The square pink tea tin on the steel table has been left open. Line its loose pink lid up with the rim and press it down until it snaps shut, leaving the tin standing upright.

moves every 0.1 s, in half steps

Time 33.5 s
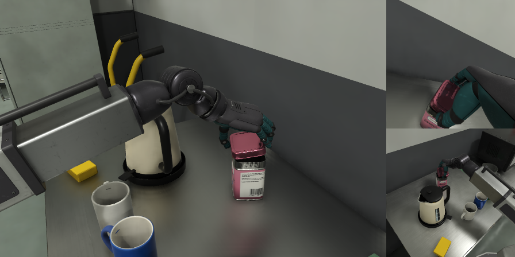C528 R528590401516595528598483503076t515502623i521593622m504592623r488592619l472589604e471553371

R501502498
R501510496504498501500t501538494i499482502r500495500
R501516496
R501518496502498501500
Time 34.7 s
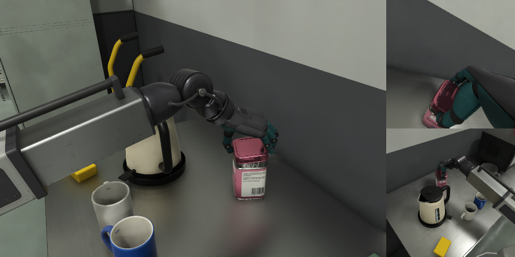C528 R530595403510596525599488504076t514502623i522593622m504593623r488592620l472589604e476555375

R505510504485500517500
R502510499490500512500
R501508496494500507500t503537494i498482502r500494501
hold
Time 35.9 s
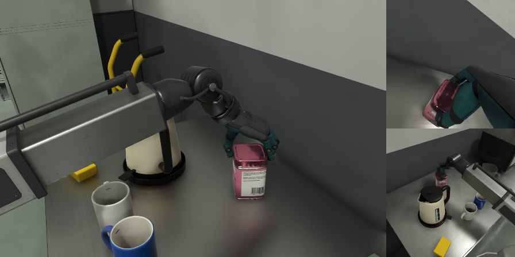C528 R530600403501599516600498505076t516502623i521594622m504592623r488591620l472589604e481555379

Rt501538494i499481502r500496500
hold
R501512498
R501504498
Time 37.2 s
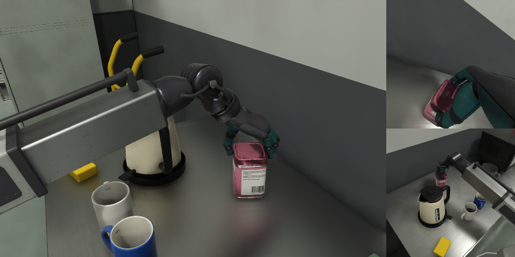C528 R530599403500599516600499505077t516501623i521594622m504593623r487592619l472589604e481554379

R501508498l500501500
Ri500501500m500501500r500501500
R501498496t499500500i500501500m500501500r500502500l500502499
R501492496t500498500i500503499m500503500r500504500l500503499
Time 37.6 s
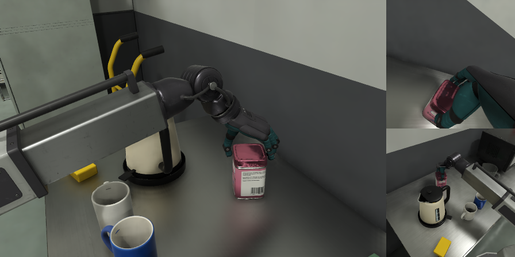C528 R530600403500599516600499505081t516499622i521596621m504594623r487593620l472590604e481555379

R499472496501500498500t499493499i500506498m500506500r500506500l500507497
R497452495502500492500t499491499i500508497m500509500r500506500l500508497
R490438493505502481500i500505498m500508500r500509500l500507496
R484436489508502471500l500506497
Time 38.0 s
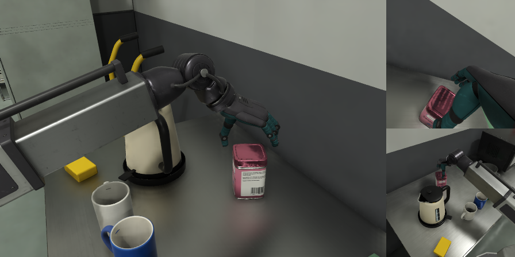C528 R529589403510598518599489504093t515491622i521603619m504604623r487603620l472599600e477549377

R477438485510504465500t500499500
R472442482510504463500
R465448478511504461500
R463454477510504465500
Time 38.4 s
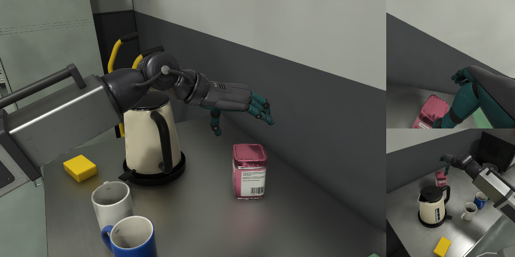C528 R524577399535590524593464500093t515490622i521603619m504605623r487605620l472602598e462548372

R475472485506502477500
hold
R501500496
hold
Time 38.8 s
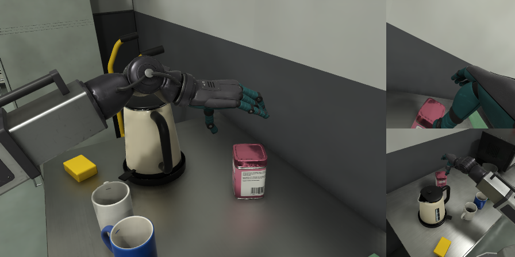C528 R522575398542587525590457499093t515490622i521603619m504605623r487605620l472602598e455549370

hold
hold
hold
hold
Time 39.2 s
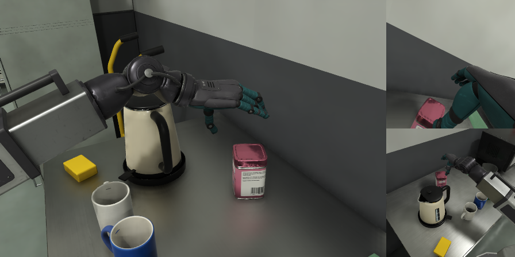C528 R522575398542587525590457499093t515490622i521603619m504605623r487605620l472602598e455549370

hold
hold
hold
hold
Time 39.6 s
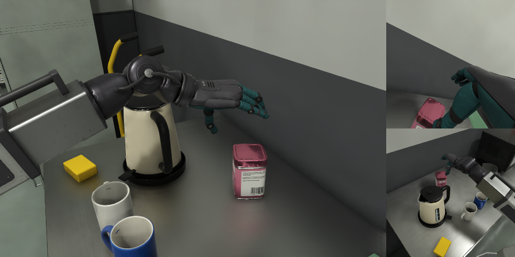C528 R522575398542587525590457499093t515490622i521603619m504605623r487605620l472602598e455549370

done
